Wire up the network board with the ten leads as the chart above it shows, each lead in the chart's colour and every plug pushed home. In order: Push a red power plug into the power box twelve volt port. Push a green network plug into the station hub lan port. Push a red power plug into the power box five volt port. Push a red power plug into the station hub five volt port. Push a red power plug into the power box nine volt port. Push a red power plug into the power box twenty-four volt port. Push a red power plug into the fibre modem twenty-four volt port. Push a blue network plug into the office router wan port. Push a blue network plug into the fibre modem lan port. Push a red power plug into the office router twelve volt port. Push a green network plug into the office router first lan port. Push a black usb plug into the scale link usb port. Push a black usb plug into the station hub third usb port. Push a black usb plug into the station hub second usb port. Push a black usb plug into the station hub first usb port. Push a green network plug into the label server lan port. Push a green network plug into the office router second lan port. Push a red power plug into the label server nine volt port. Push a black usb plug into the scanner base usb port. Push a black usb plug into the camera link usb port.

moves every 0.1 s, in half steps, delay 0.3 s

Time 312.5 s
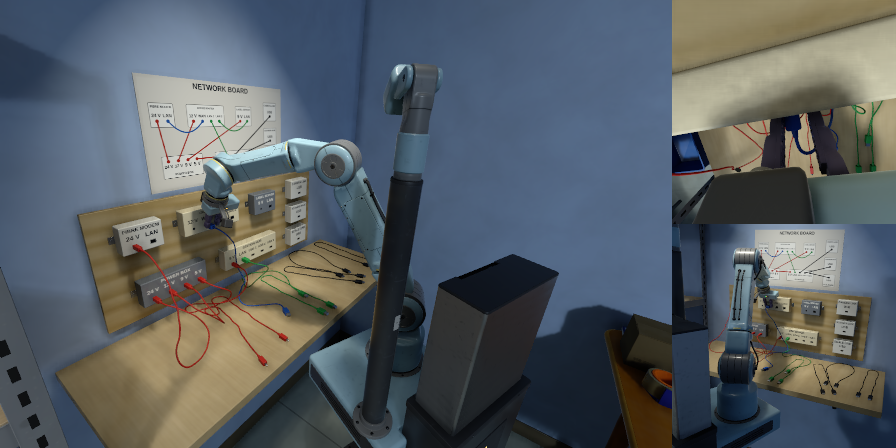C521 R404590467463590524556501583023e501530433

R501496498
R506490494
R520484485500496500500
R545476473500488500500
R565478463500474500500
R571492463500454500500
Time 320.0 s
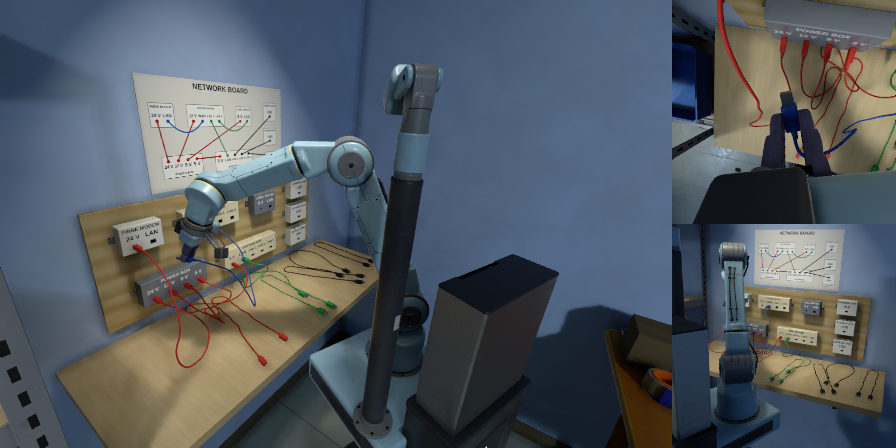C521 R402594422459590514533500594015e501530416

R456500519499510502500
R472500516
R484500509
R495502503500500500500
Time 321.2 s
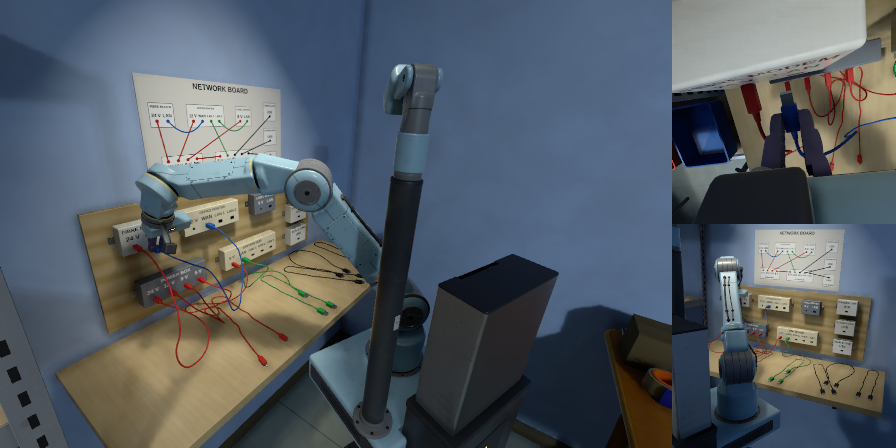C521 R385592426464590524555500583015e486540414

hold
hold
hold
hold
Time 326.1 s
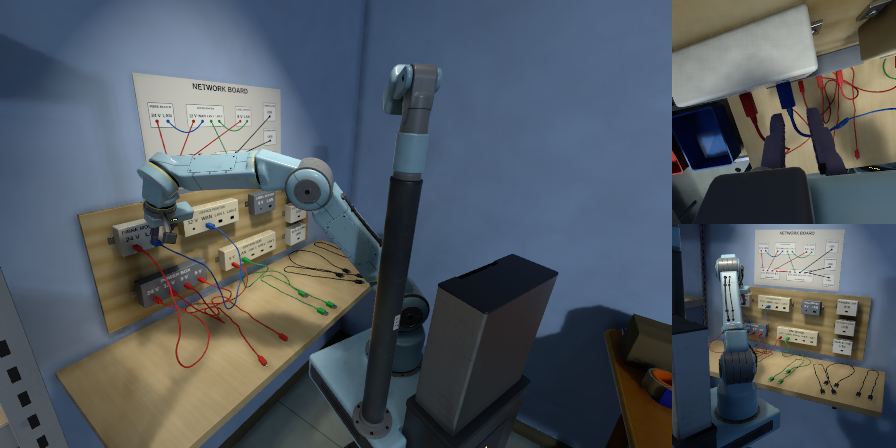C521 R390585428466590528565501576023e489537413

R582496483499570497500
R582502487501570498500
R582506489501572498500
R583510492499572497500
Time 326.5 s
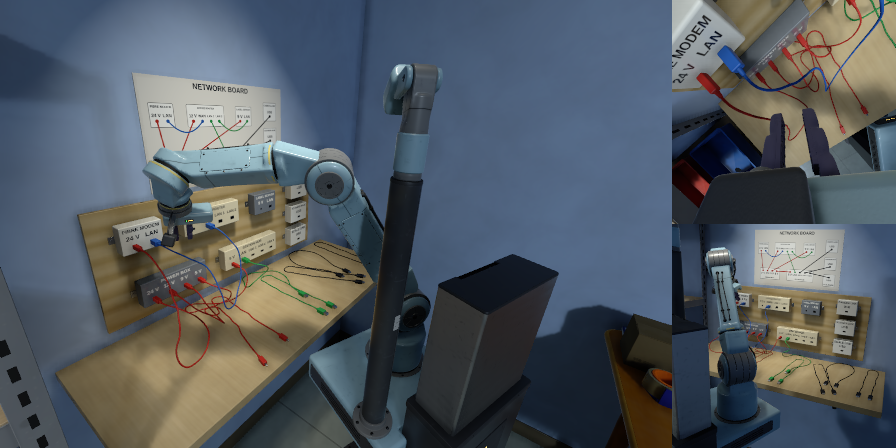C521 R408582423484590540593501536019e498532406

R585514492499572497500
R584518494501570498500
R581522497501570498500
R580526499499572497500
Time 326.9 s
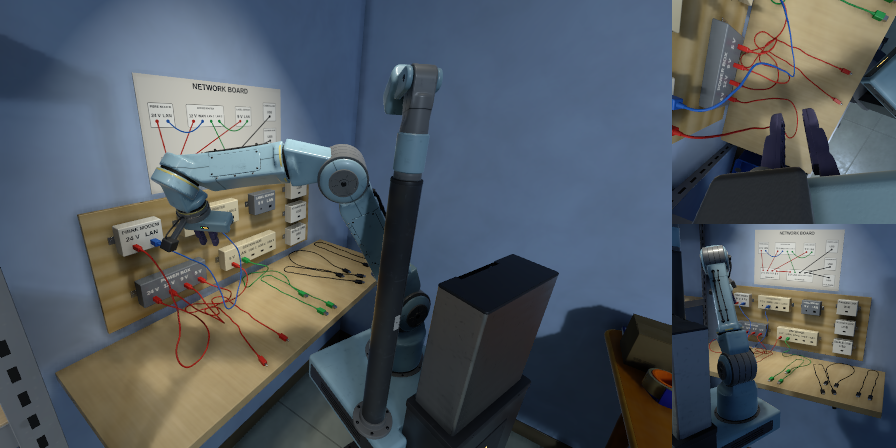C521 R426584421506590542599501483019e505529402

R580530501499572497500
R575534502499570497500e524490504
R571538503498570499500e522490503
R568542504500570500500
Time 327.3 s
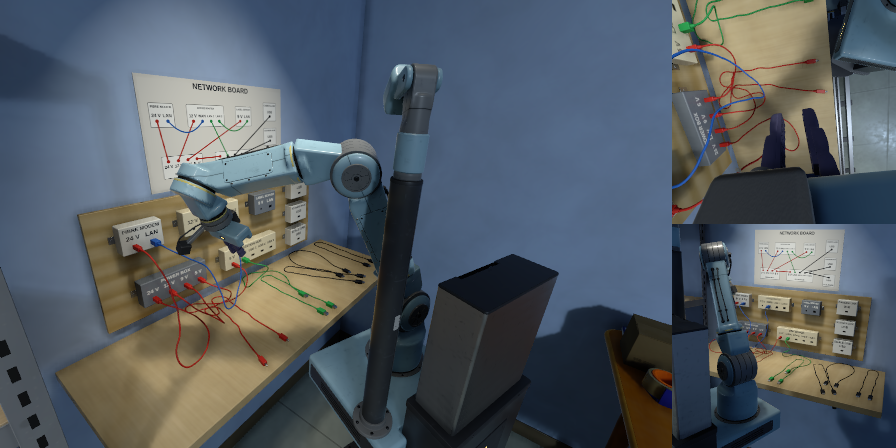C521 R444589421527590533576501435019e511527403

R565544507500570500500
R558550509498570499500
R552554509498568499500
R543560510501570498500
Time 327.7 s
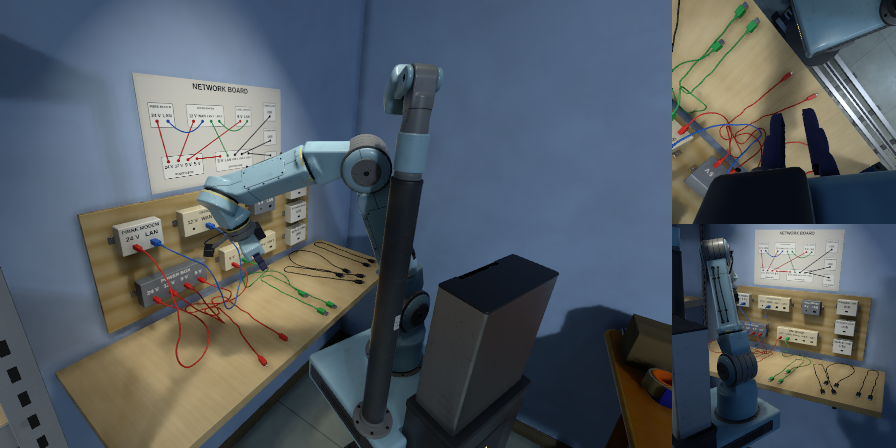C521 R459599422540591514532501405019e515524405

R536564512500570500500
R527570513500568500500
R519576513500564500500
R508590515499554502500
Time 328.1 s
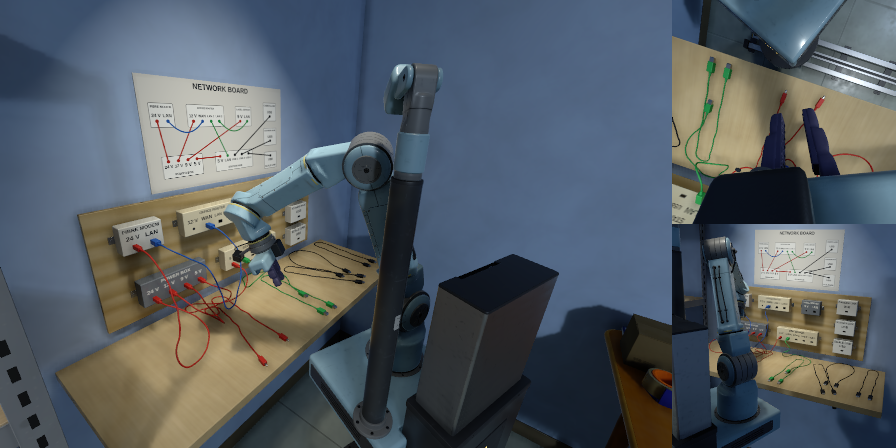C521 R469612425542590492479501402019e515524407

R501600517499540502500
R492600516500522500500
R487594515
R488574511499500502500
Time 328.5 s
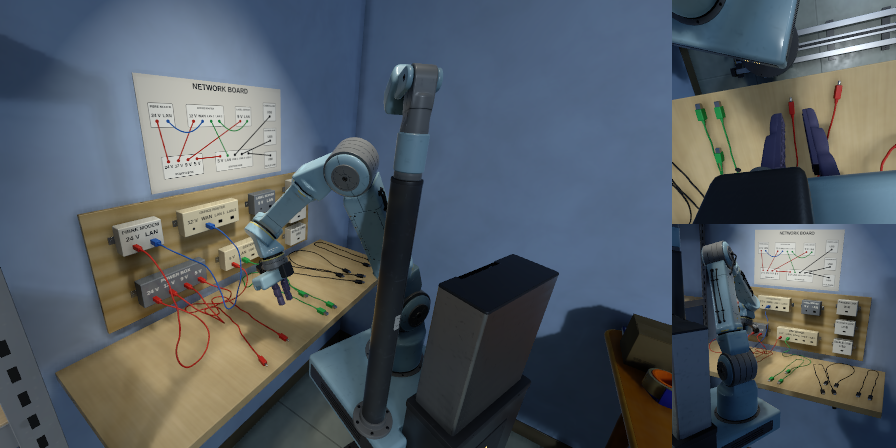C521 R472631428535590475442500419019e503530405

R491552508
R497528503501500503500
R497512501
hold
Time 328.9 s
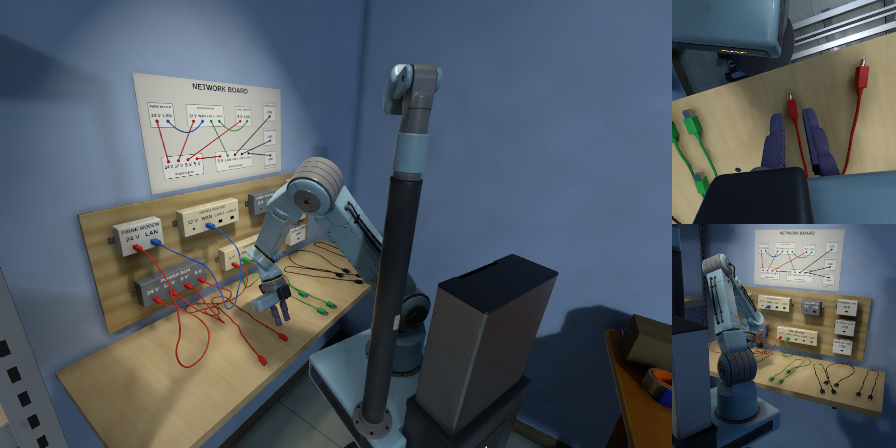C521 R470648431534590474439500421019e488540404

hold
hold
R500500500
R499506502
R499512502
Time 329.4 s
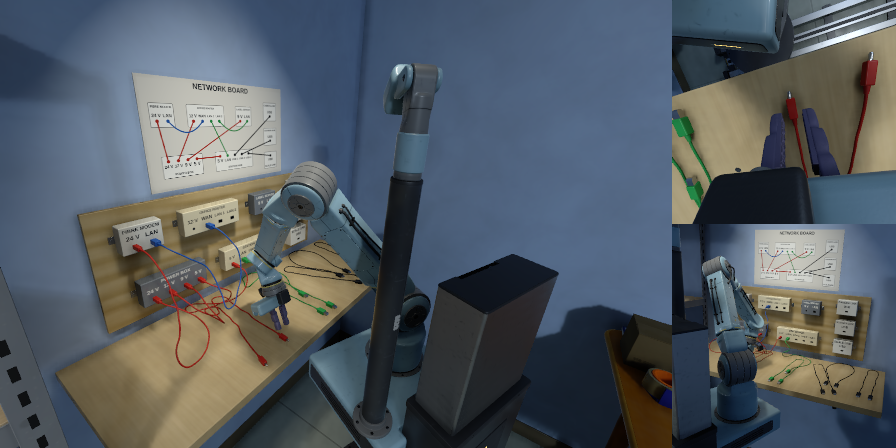C521 R469650431533591474439500421019e487541404

R500524500
R502534501
R500536500
R500528500
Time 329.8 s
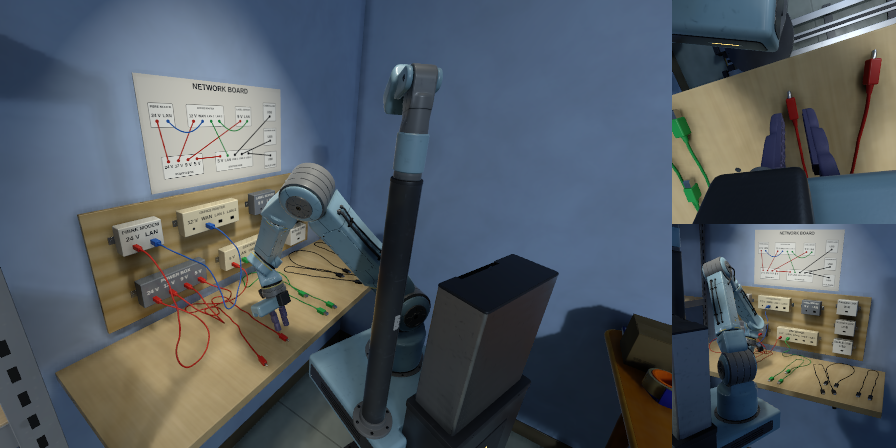C521 R469653431533591474439500421019e484542404

R500518500
R500508500500500500481
R500502500
hold
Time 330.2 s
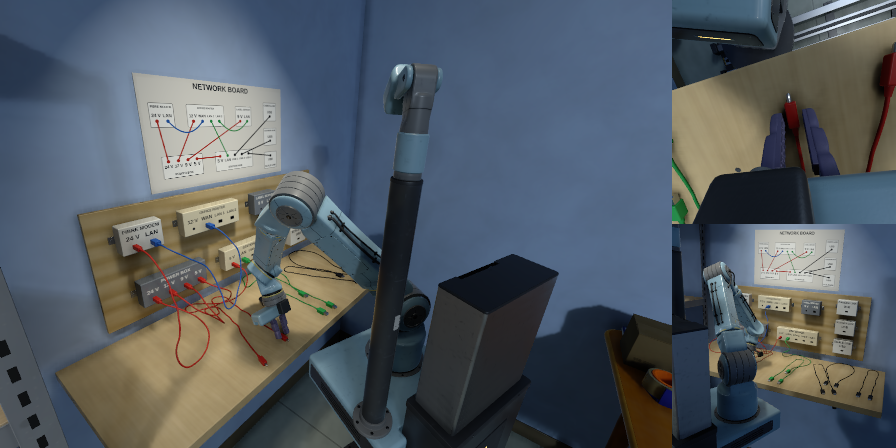C521 R469659431534591474439500421019e480547404

hold
hold
hold
hold
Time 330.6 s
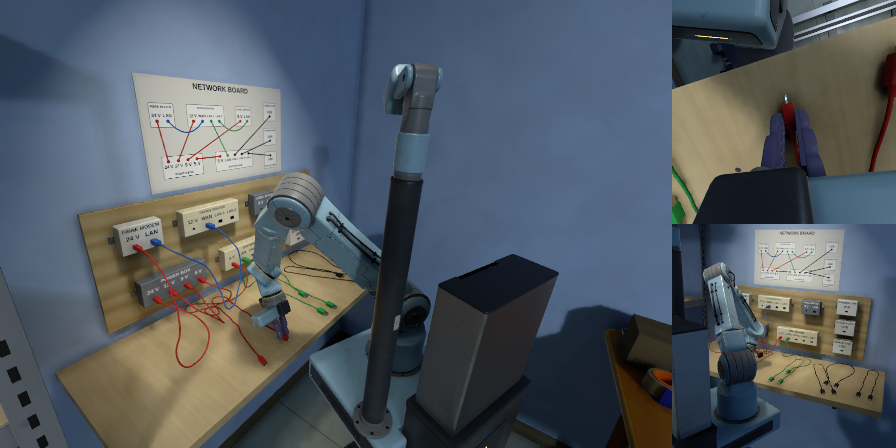C521 R469659431534591474439500421011e480547404

hold
R503490499
R508474496
R514442490
R520410485
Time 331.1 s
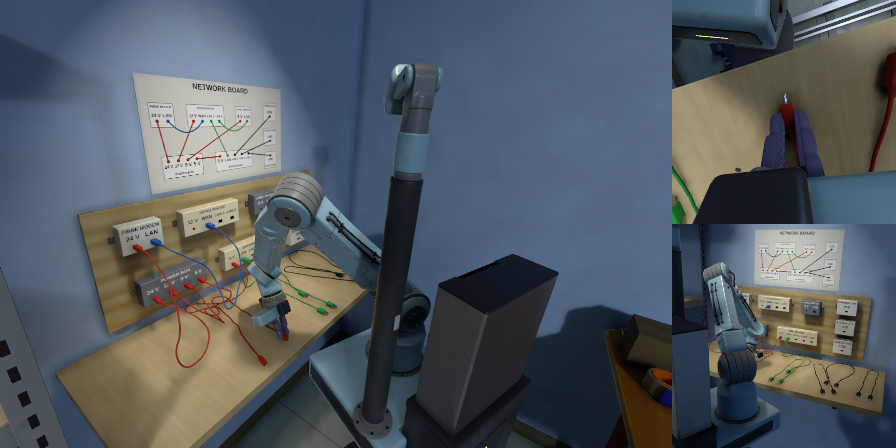C521 R469659431534591474439500421011e480546404

R522390484498496499500
R518382483499490497500
R513390487501472498500
R504402493501450498500
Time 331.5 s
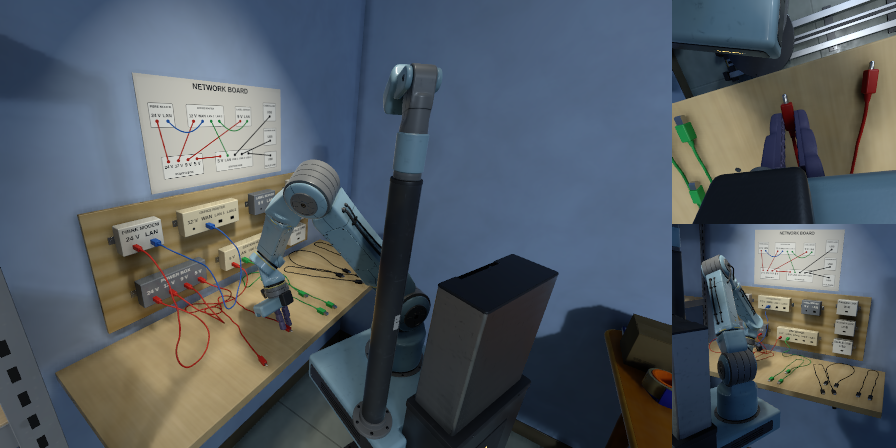C521 R473644429533591475439500420011e497533404

R494416498501434498500
R487426500501426498500
R480434504500424500500
R470438507500424500500
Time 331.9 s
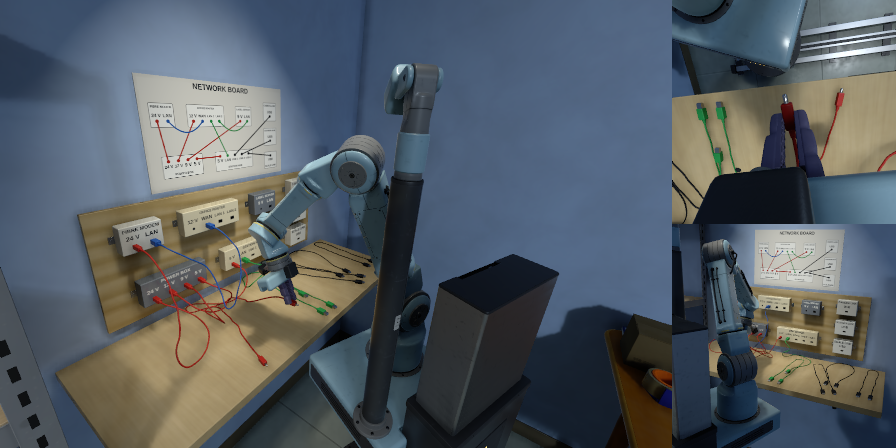C521 R475621426539591484463500407011e515524408

R459442509501424498500
R452450511501424498500e496502488
R442458515500424500500e492504487
R440462516502426501500e491504491
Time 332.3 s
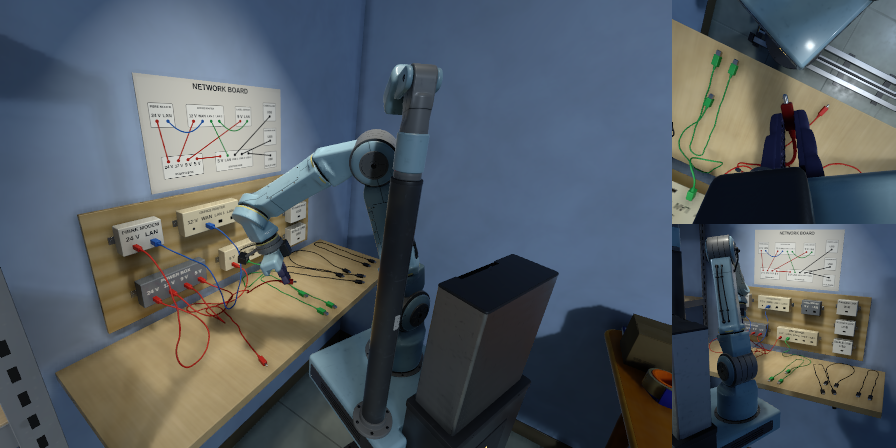C521 R469606427541591508520500402011e520522409

R435468518502424501500
R432474520500424500500
R432480521500426500500
R427484522501424503500
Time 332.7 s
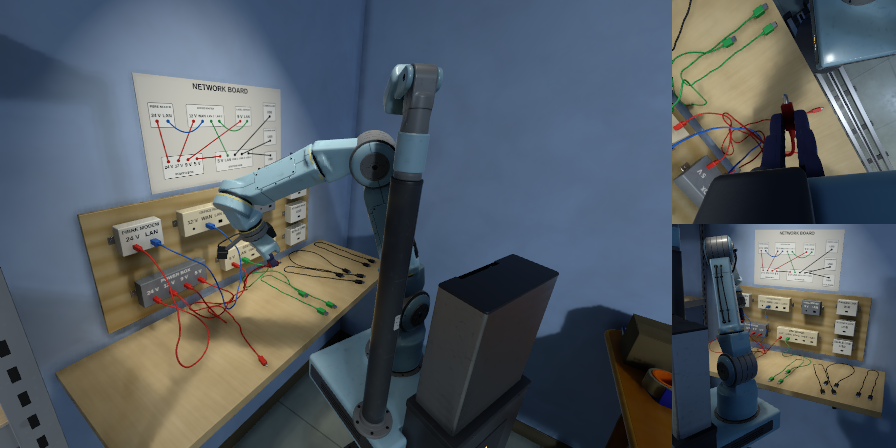C521 R457596431530590530570500429011e518523407

R427488524501424503500
R429490525499426502500
R427492524499424502500
R429494525499424502500
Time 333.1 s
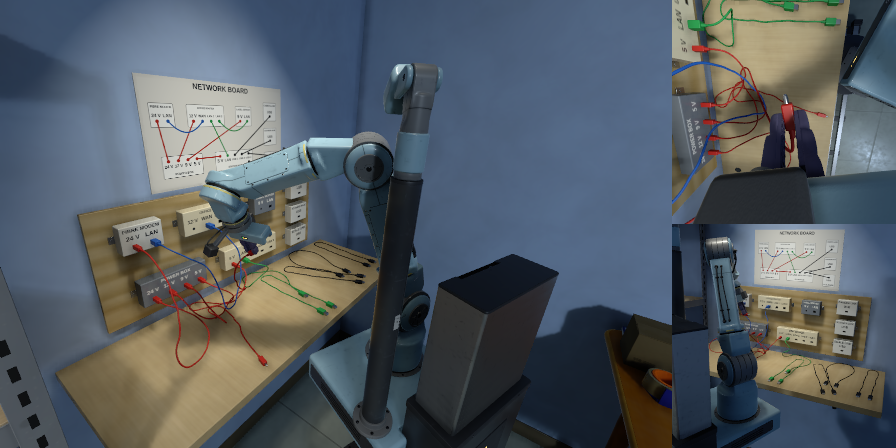C521 R441592435509590542598500479011e515524408

R428498527499426502500
R430500527499428502500
R432500526499432502500
R434500528499440502500
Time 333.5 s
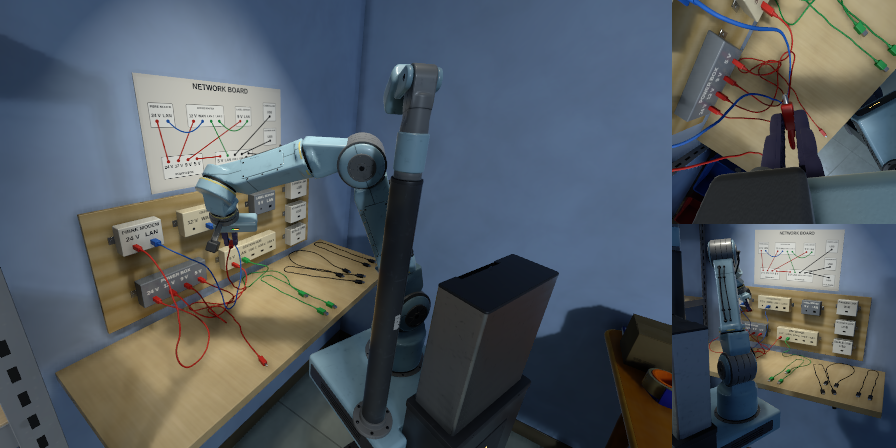C521 R425591441485591540593499536011e511525412

R439502530499454502500
R446504528499468502500
R456504523499480502500
R468504519499490502500
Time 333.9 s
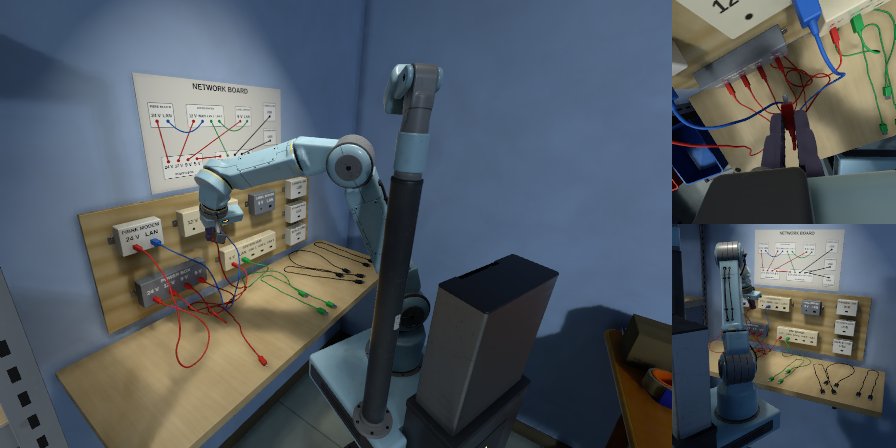C521 R410591447469591529566499575011e505527419

R482502511
R492500506
hold
hold
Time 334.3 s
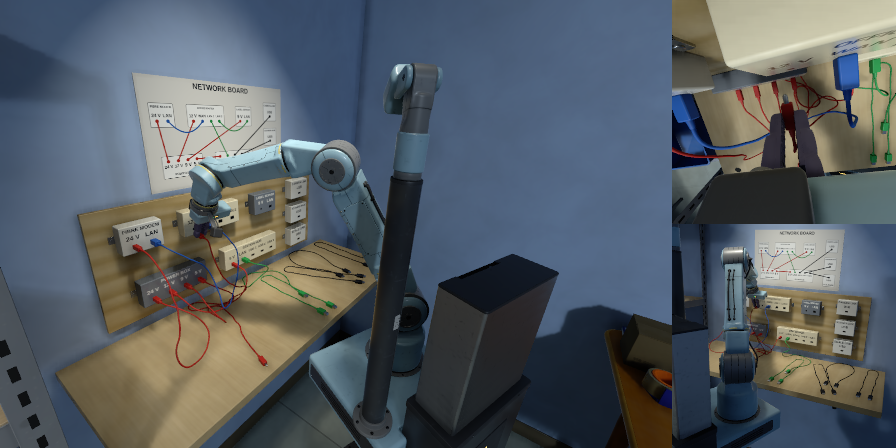C521 R402592452464590524556500583011e499530422

hold
hold
R501498503498498499500
R503498505
R504496508496500501500
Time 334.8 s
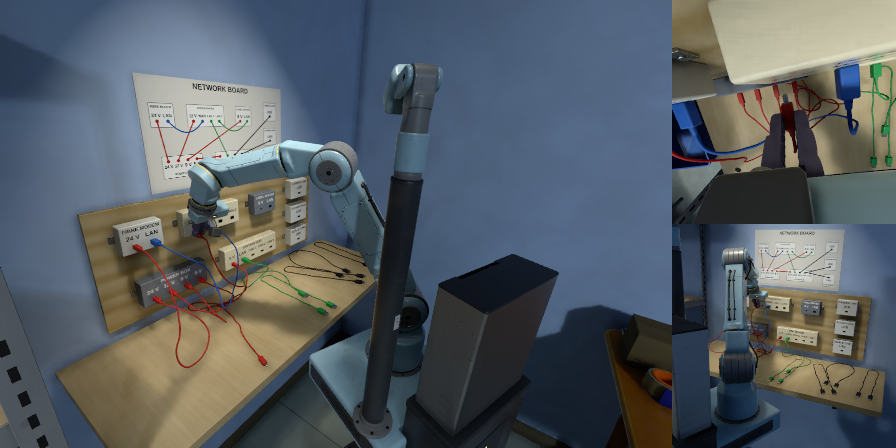C521 R401592452464590524556500583011e498531423

R502496507
R501496509496498499500
R500498506496498499500
R499498508496498499500
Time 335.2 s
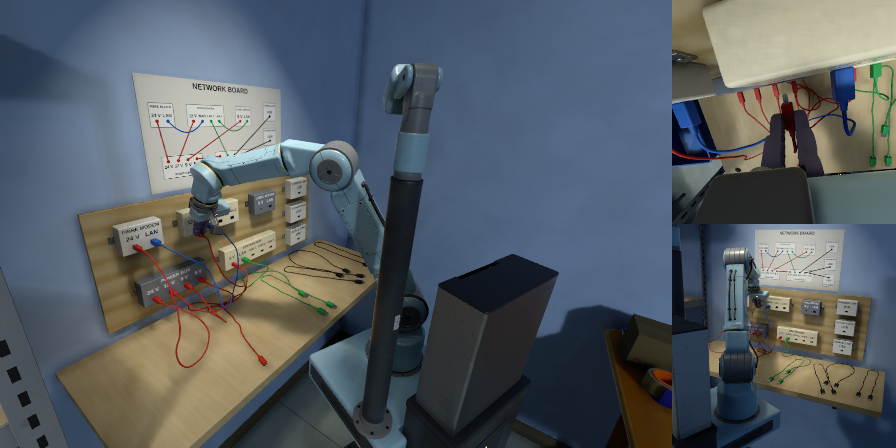C521 R402591454464591522555502583011e499530424

R497498508
R495500509498500499500
R494500504
R492498504
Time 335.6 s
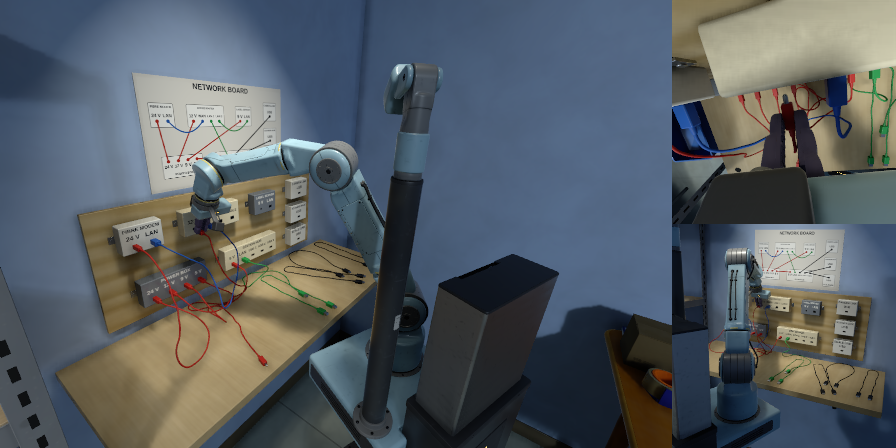C521 R402590455465592519554503584011e498531426

R492498506
R492500506
R491500508
R489500507
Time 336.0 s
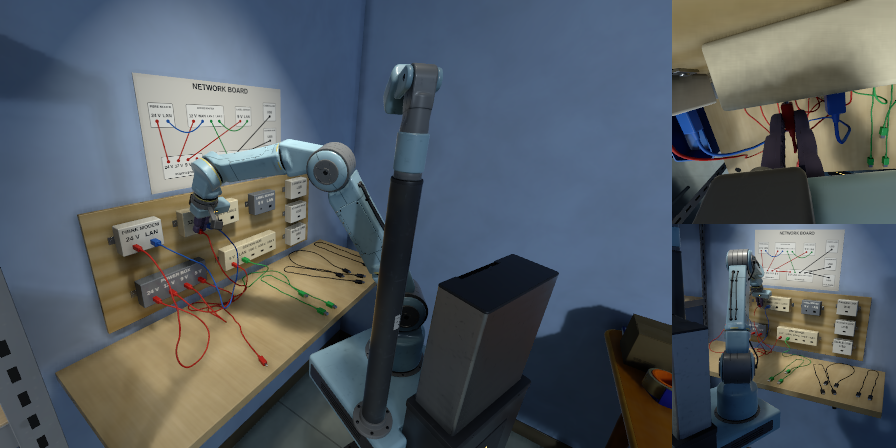C521 R400590456465592518554504584011e497532427

R489500509
R486500510
R485500512
R483500513
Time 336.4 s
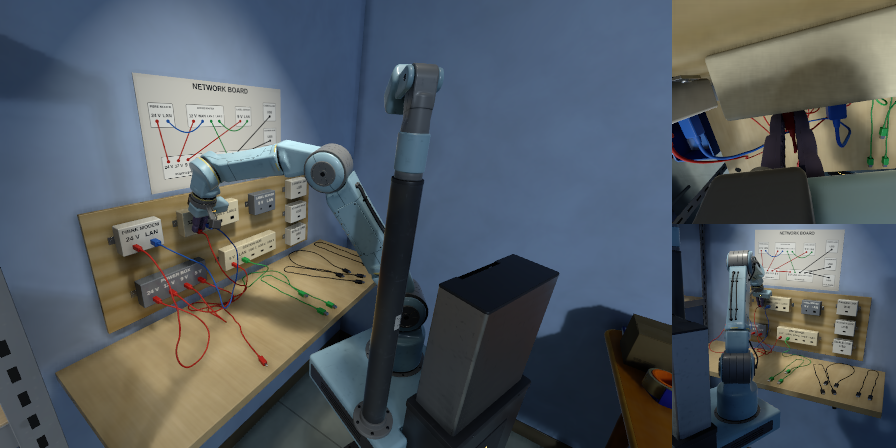C521 R399590457466592518554504584011e495533427

R485500512
R489500507
R494500506
R497500503
